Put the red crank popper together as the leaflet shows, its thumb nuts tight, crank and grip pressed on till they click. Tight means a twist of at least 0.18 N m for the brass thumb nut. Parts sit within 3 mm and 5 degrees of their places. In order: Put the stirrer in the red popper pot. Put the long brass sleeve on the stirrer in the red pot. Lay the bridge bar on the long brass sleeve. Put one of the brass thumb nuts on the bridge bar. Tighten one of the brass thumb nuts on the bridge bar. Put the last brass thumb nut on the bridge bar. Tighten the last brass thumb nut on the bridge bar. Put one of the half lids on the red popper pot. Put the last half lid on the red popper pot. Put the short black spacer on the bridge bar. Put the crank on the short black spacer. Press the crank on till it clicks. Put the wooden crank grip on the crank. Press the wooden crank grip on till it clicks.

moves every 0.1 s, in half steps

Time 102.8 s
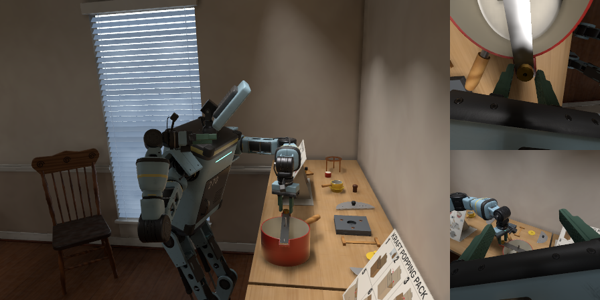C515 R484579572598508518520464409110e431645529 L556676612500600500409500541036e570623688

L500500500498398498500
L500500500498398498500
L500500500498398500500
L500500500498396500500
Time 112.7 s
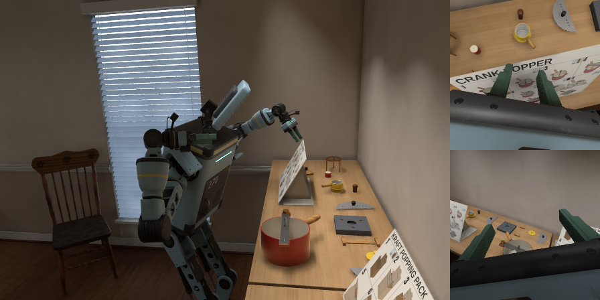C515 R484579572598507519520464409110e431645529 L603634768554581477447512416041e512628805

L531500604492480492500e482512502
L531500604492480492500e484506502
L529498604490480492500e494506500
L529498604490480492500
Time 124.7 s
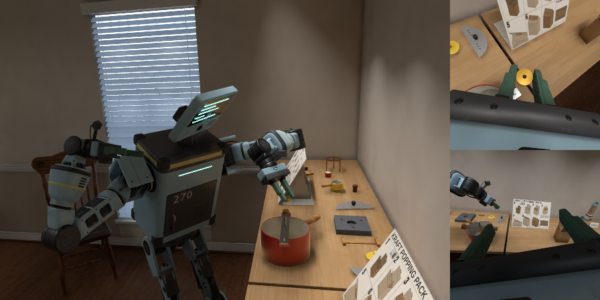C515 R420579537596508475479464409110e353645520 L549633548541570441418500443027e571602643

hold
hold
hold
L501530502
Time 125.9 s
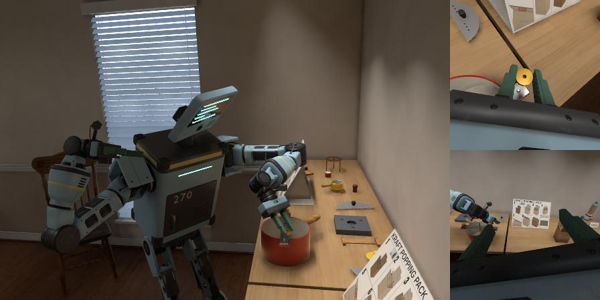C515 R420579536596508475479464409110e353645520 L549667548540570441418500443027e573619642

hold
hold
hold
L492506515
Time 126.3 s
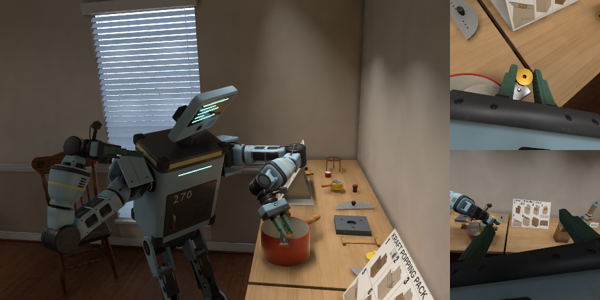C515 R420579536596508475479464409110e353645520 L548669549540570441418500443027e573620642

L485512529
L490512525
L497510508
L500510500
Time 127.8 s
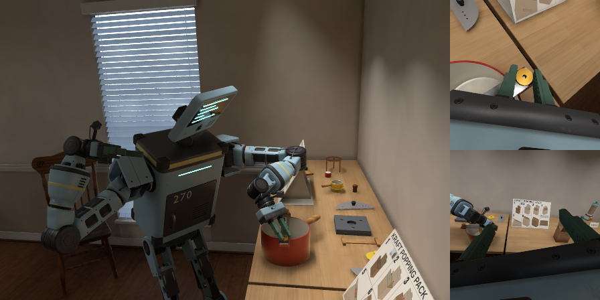C515 R420579536596508475479464409110e353645520 L546674553540570441418500443028e574624644

hold
hold
L499500498
L499500498505500502500
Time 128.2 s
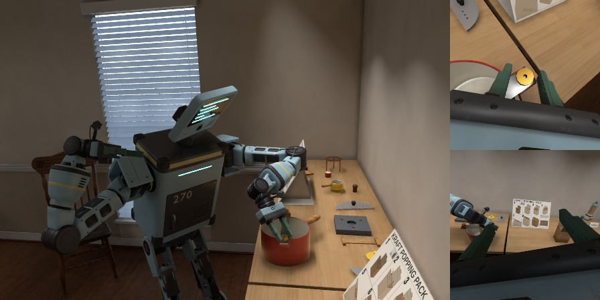C515 R420579536596508475479464409110e353645520 L547675553540570441418500443044e574624644

L498500501512500507500
L498500501518500514500
L498502501524500517500e497476488
L498502501527500520500
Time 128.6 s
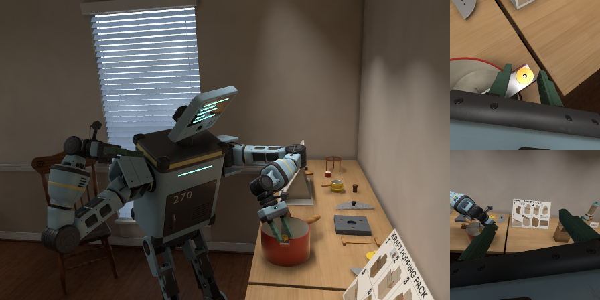C515 R420579536596508475479464409110e353645520 L546675553534580451418500443044e573621642

L499500503527498520500
L497500504527498518500
L497500504527500518500
L496502502527500520500
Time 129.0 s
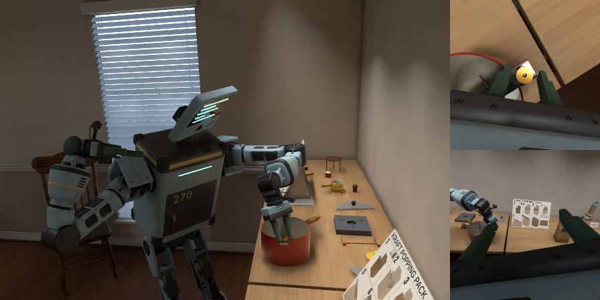C515 R420579536596508475479464409110e353645520 L546675554520594471418500443044e571618638

L497504504527500520500
L499504503527500518500
L499504503527500518500
L497502504524500517500
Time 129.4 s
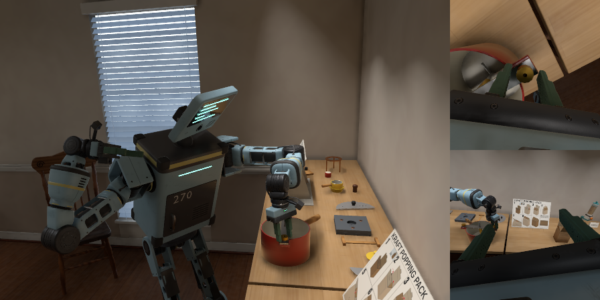C515 R420579536596508475479464409110e353645520 L545676554506599492418500443044e569619632

L496502502520500515500
L498500501514500511500
hold
hold
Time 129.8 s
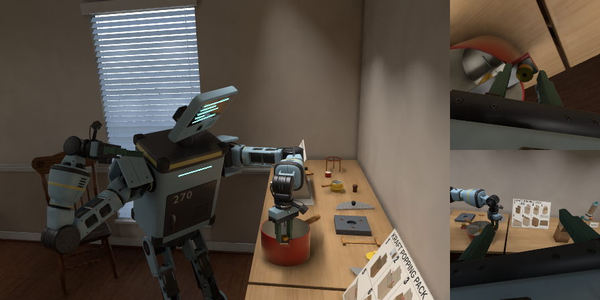C515 R420579536596508475479464409110e353645520 L545676554500600500418500443044e567619628

hold
L502502499
L504502498500500500473
L502502499
hold
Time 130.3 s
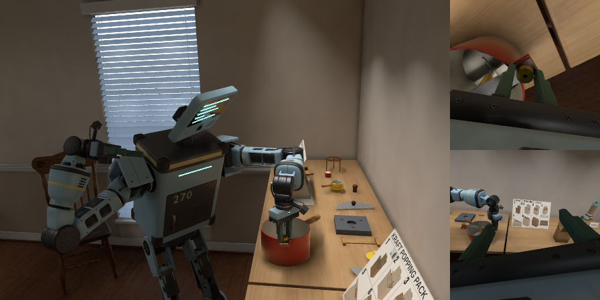C515 R420579536596508475479464409110e353645520 L545676554500600500418500443028e567619628

hold
L500500500500508500500
L500500500500542500500
L500500500502580499500e500494500
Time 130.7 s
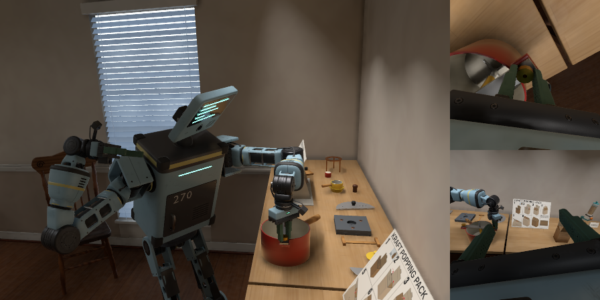C515 R420579536596508475479464409110e353645520 L545676554500600500414500449027e567620628

L501500502502596499500
L501500502500600500500
L501500502500600500500
L501500502502600499500
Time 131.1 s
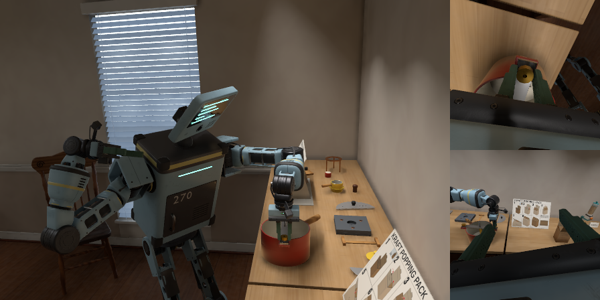C515 R420579536596508475479464409110e353645520 L545676554499600500404500527027e567620628

L501500502502602499500
L501500502502600499500
L503500501502600499500e498496501
L503500501502602499500
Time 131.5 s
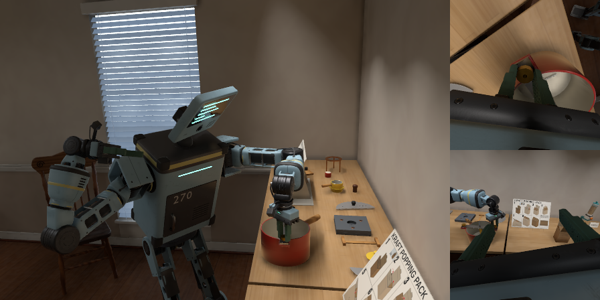C515 R420579536596508475479464409110e353645520 L545676554500600500450500586027e567620628

L503500501502600499500
L503500501502600499500
L503500501502600499500
L503500501502600499500
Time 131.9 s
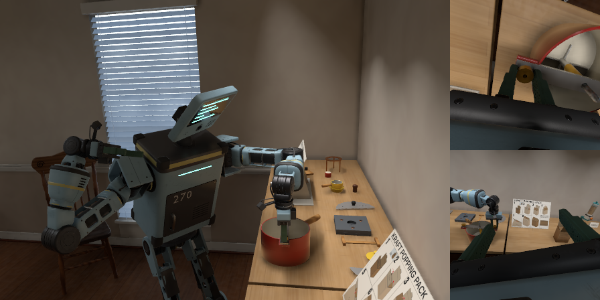C515 R420579536596508475479464409110e353645520 L545676554500600500523500597027e567621629

L502500499502600499500
L502500499502600499500
L502500499502600499500e499494498
L502500499502600499500
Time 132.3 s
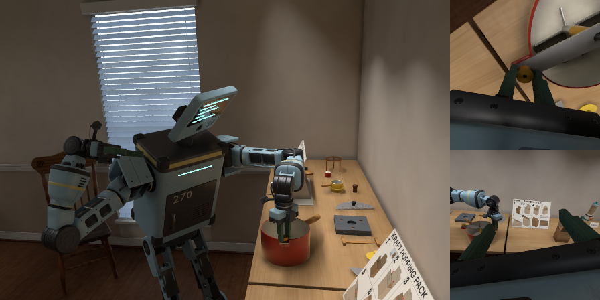C515 R420579536596508475479464409110e353645520 L545676554499600500584501554027e567621629

L502500499501600497500
L502500499501594497500
L502500499502558499500
L502500499499520498500
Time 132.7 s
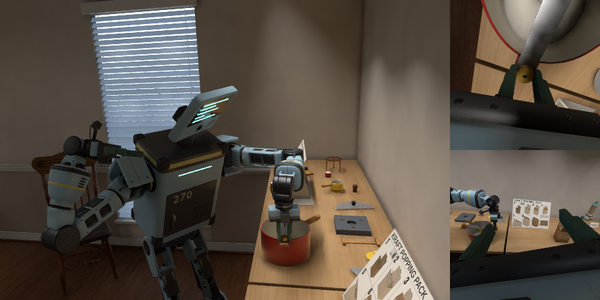C515 R420579536596508475479464409110e353645520 L545676554499600500600501495027e567621628

L502500499499504498500
hold
hold
L502500499500498500510
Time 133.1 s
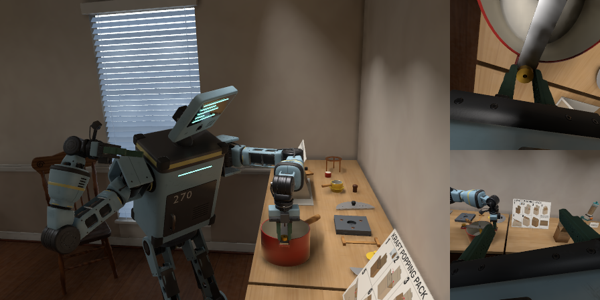C515 R420579536596508475479464409110e353645520 L545676554500600500600500493027e567621628

L502500499500498500509
hold
hold
L498500501499494498500
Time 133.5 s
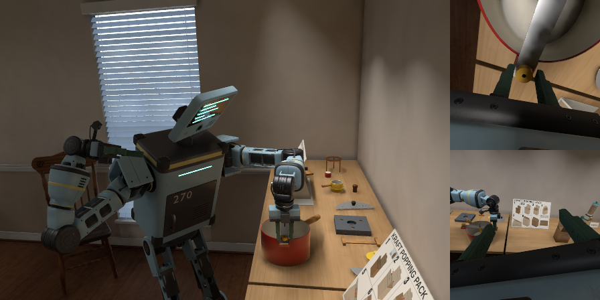C515 R420579536596508475479464409110e353645520 L546676554500600500600500493036e567621628

L497500499499458498500
L500500500500418500500
L500500500500400500500
L500500500500396500500e500494500
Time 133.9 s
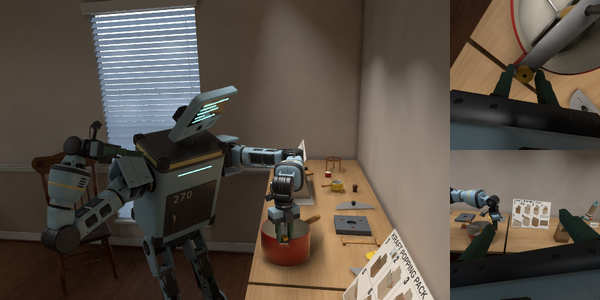C515 R420579536596508475479464409110e353645520 L546676554500600500590500543036e567621628

L500500500498396501500
L500498500498398501500
L500500500498396501500
L500500500500396500500
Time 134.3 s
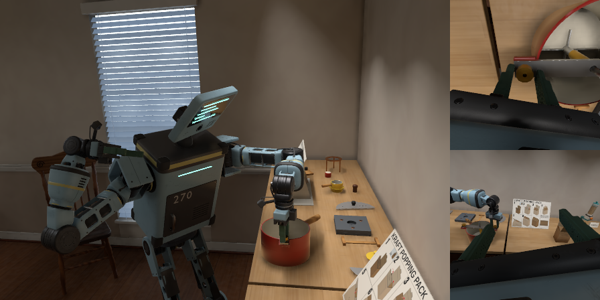C515 R420579536596508475479464409110e353645520 L546676554500600500533500594036e567620628

L500500500500396500500
L500500500500398500500e500492500
L500500500498398501500
L500498500497398499500
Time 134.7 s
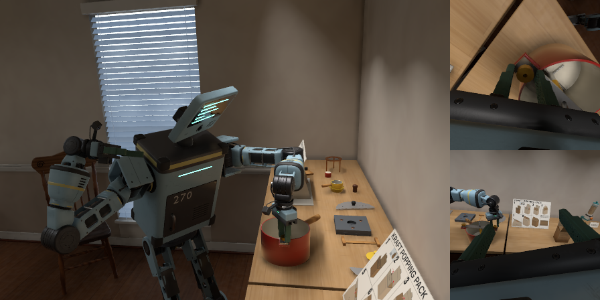C515 R420579536596508475479464409110e353645520 L546676554500600500457500590036e567620628

L500500500499396498500
L500500500500396500500
L500502500500398500500
L500500500498398501500
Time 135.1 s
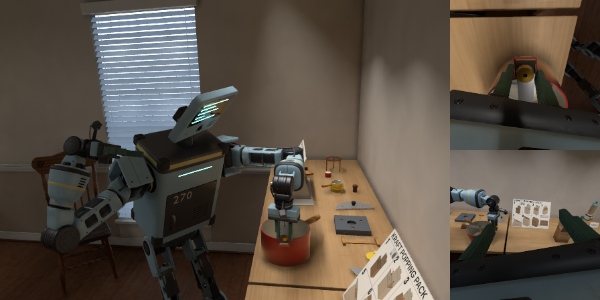C515 R420579536596508475479464409110e353645520 L546676554500600500406500533036e567620628

L500500500498398501500
L500500500500396500500e498492501
L500500500500396500500
L499500498499398498500
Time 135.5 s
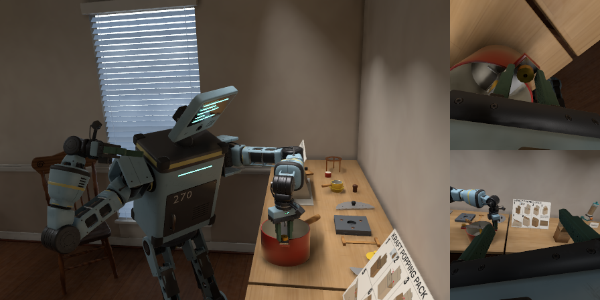C515 R420579536596508475479464409110e353645520 L546676554500600500410500456036e567619628

L500502500500398500500
L500500500498396501500
L500500500498396501500
L500500500500398500500e499492498
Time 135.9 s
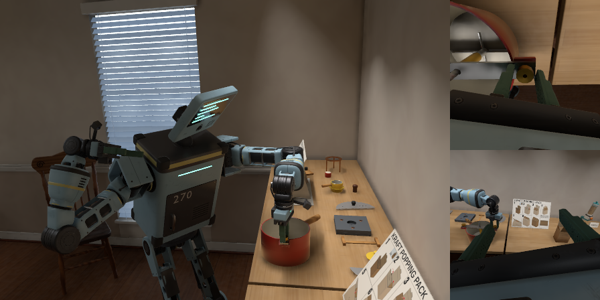C515 R420579536596508475479464409110e353645520 L545676554500600500467499406036e567619629

L500498500500396500500
L500498500500396500500
L500500500500396500500
L500500500500404500500
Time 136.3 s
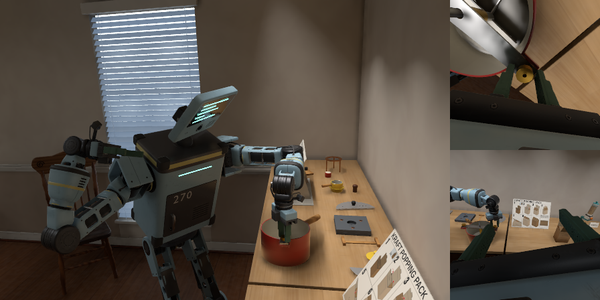C515 R420579536596508475479464409110e353645520 L545676554500600500544500410036e567618628

L500500500500442500500
L500500500500480500500
hold
L500500500500500500481
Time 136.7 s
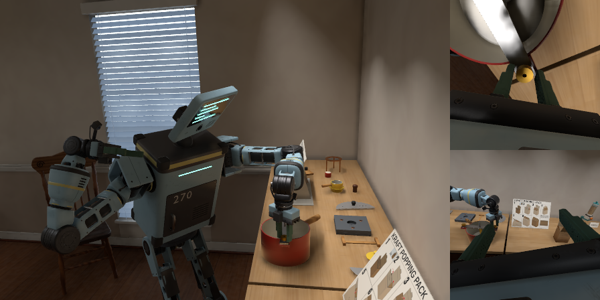C515 R420579536596508475479464409110e353645520 L546676554500600500566500425036e567618628

hold
hold
hold
L500500500500508500500
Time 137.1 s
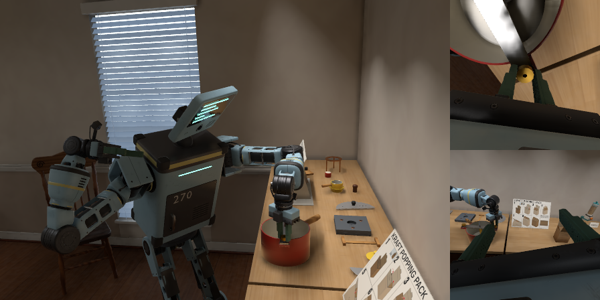C515 R420579536596508475479464409110e353645520 L545676554500600500565500424027e567618628

L500500500500544500500
L500500500500582500500
L500500500500600500500
L500500500500602500500e500496500
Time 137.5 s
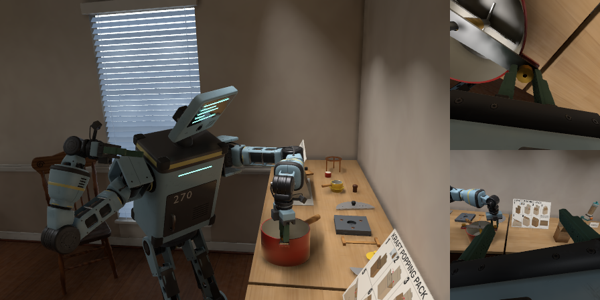C515 R420579536596508475479464409110e353645520 L545676554500600500510500400027e567619628

L500500500502604499500
L500500500502604499500
L500500500502602499500
L500500500502604499500
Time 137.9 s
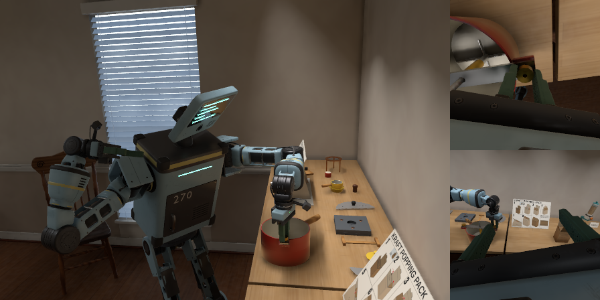C515 R420579536596508475479464409110e353645520 L545676554500600500437500422027e567619628

L500500500502604499500
L500500500502604499500
L500500500502602499500
L500500500502602499500e500496500
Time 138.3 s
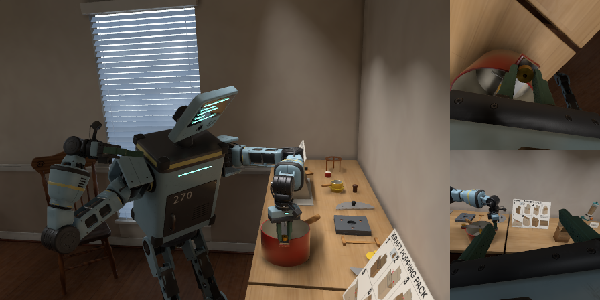C515 R420579536596508475479464409110e353645520 L545676554500600500401500490027e567620628

L500500500502604499500
L500500500502604499500
L500500500500604500500
L500500500500604500500
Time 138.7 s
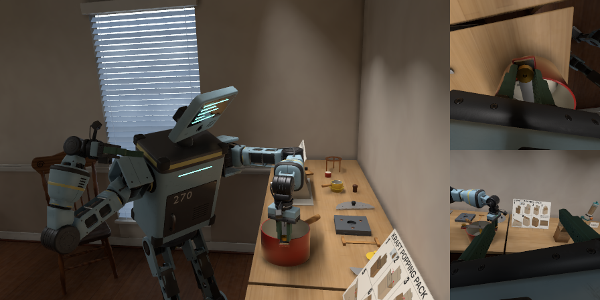C515 R420579536596508475479464409110e353645520 L545676554500600500423500564027e567620628

L500500500502604499500
L500500500502602499500
L500500500500602500500e500496500
L500500500501604502500
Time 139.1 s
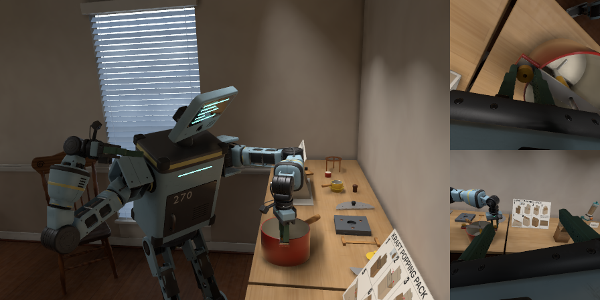C515 R420579536596508475479464409110e353645520 L545676554500600500490500599027e567620628

L500500500503604501500
L500500500502604499500
L502500499502604499500
L502500499502604499500
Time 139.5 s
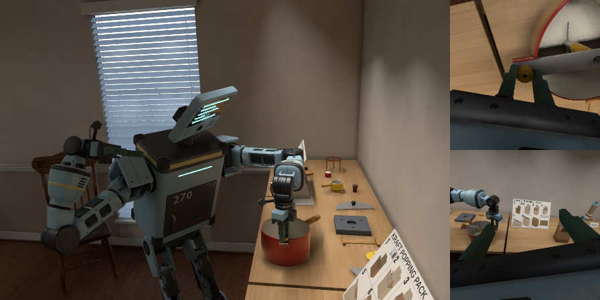C515 R420579536596508475479464409110e353645520 L545676554500600500564500577027e567621628

L502500499502602499500
L502500499502602499500e498494496
L500500500502604499500
L500500500501596497500
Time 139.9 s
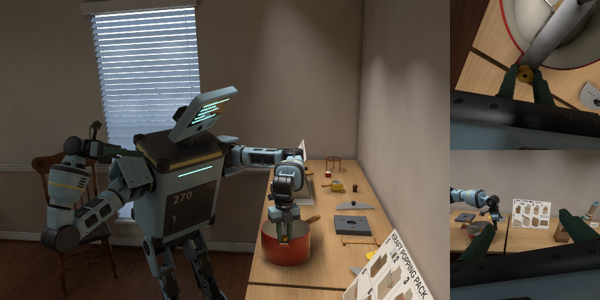C515 R420579536596508475479464409110e353645520 L545676554499600500599501510027e567621628

L500498500501560497500
hold
hold
L500498500500500500500
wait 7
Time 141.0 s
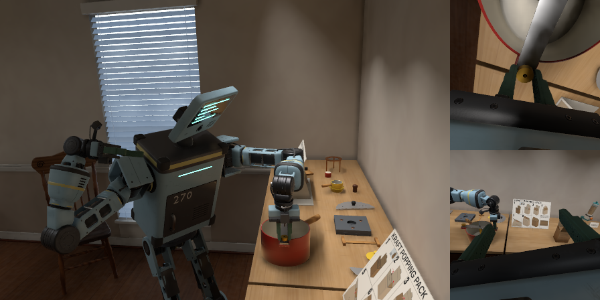C515 R420579536596508475479464409110e353645520 L545676554500600500600500493027e567621628

L500498500500500500510
L500498500500500500509
L500498500
hold
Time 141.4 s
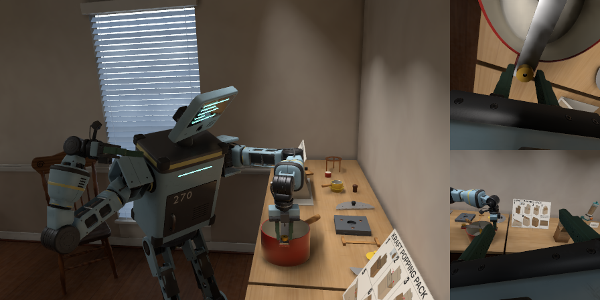C515 R420579536596508475479464409110e353645520 L545676554500600500600500493036e567621628

L500500500500476500500
L500500500499434498500
L500500500499408498500
L500500500498400501500
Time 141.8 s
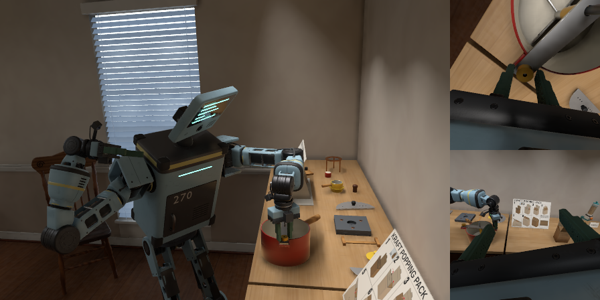C515 R420579536596508475479464409110e353645520 L545676554500600500590500543036e567621628

L500500500498396501500e500494500
L500500500500396500500
L500500500500396500500
L501502502498396501500
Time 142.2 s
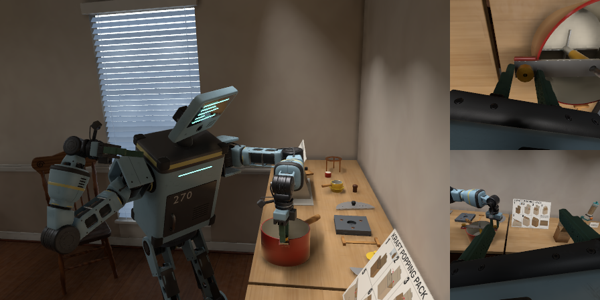C515 R420579536596508475479464409110e353645520 L545676554500600500533500594036e567620628

L501500502498396501500
L500500500500398500500
L499500498500398500500
L500500500499396498500e499494498
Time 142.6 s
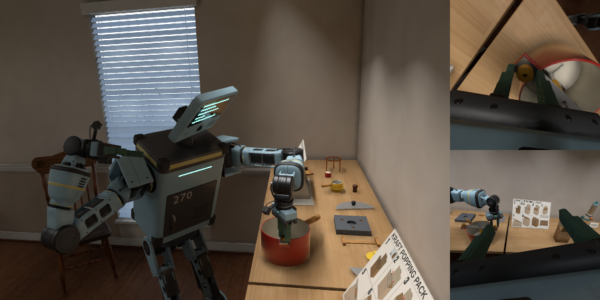C515 R420579536596508475479464409110e353645520 L545676554500600500457500590036e567620628

L500500500497396499500
L500500500498398501500
L500500500498398501500
L500500500500396500500
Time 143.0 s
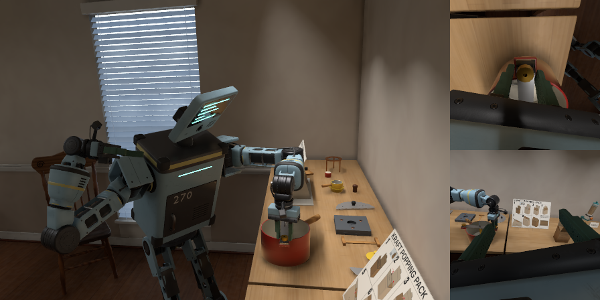C515 R420579536596508475479464409110e353645520 L546676554500600500406500533036e567620628

L500500500500396500500e498492501
L500500500500398500500
L500498500499396498500
L500502500500396500500
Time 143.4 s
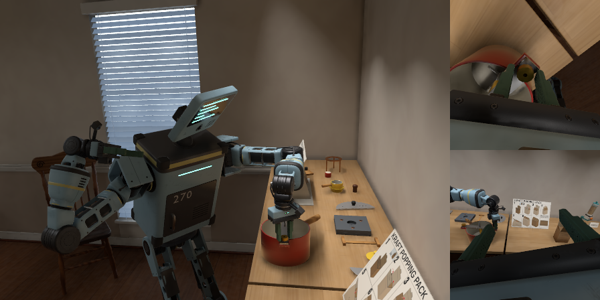C515 R420579536596508475479464409110e353645520 L545676554500600500410500456036e567619628

L500500500498396501500
L500500500497398499500
L500500500499398498500
L500500500500396500500e499492498
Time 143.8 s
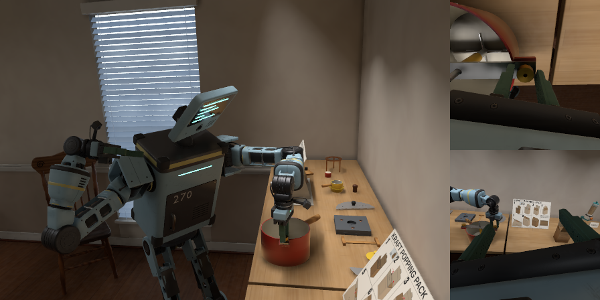C515 R420579536596508475479464409110e353645520 L545676554500600500467500406036e567619628

L500500500498396501500
L500498500498398501500
L500498500500398500500
L500500500500396500500
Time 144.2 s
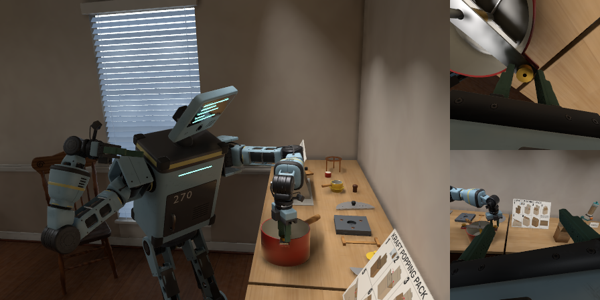C515 R420579536596508475479464409110e353645520 L546676554500600500534500406036e567618628

L500502500500420500500
L500500500500462500500
hold
hold
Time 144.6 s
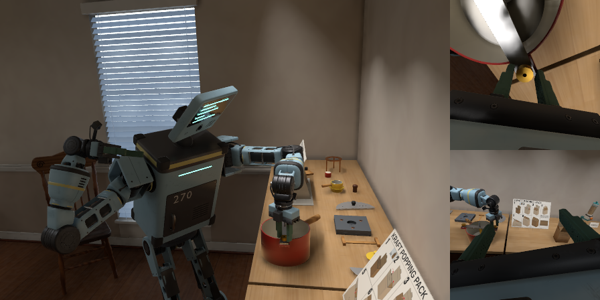C515 R420579536596508475479464409110e353645520 L546676554500600500566500425036e567618628

L500500500500502500481
hold
hold
hold
